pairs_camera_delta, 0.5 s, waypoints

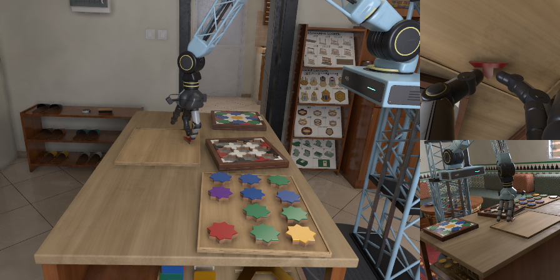R -78 -32 1292, -3 94 34, -44 -32 84, 20, tips 0 -23 176, 30 123 158, 0 20 178, -30 121 160. Base. Camera 466, 4 -94 -34

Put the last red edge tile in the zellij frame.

position x=-1 y=+7 z=+2 rotation rx=+0.1 ry=-0.8 rz=-0.3 grip=-14 thumb thumb_x=+0 thumb_y=+4 thumb_z=+0 index index_x=+0 index_y=+2 index_z=-1 middle middle_x=+0 middle_y=-10 middle_z=+0 ring ring_x=+0 ring_y=+4 ring_z=-4
